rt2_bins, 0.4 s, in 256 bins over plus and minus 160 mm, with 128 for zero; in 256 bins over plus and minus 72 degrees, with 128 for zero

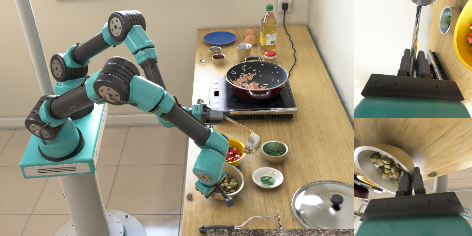R 599 -458 63, 6 41 -91, -74 -60 -32, 8. L 655 -209 193, 100 -7 -6, -4 27 -96, 15. Camera 535 -1554 1098, -2 83 -55, 100 -2 -8

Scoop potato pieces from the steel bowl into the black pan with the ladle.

0 130 127 132 139 140 128 255 117 81 141 171 116 106 255
